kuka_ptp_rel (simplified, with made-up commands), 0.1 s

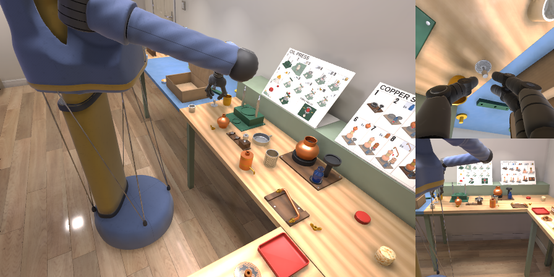R joints 73 3 -100 99 -61 -17 20, 545 319 72, -3 35 -94, -93 32 15, 27, tips 0 -25 177, 15 24 178, -15 24 178. Torso joints 833. Base. Camera 488 -1093 765, 1 81 -59, 100 2 4

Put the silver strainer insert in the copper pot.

PTP_REL {A1 -0.40, A2 -0.22, A3 -0.22, A4 -0.53, A5 0.33, A6 -0.21, A7 -0.43}
GRIP(21.9)
